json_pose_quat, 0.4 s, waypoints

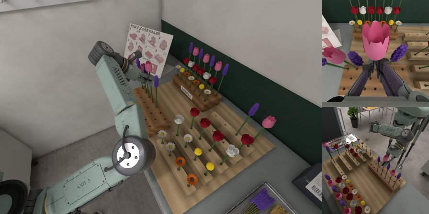R 760 296 229, 71 1 -71, 1 -100 0, 4. Base. Camera 549 -226 645, 31 60 -74, 88 -47 -2
{"arm": {"position": [0.760, 0.296, 0.229], "rotation": [0.002, -0.924, -0.004, -0.382], "gripper": 0.004}, "base": [0.000, 0.000, 0.000]}

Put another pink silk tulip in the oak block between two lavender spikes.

{"arm": {"position": [0.760, 0.296, 0.192], "gripper": 0.001}}
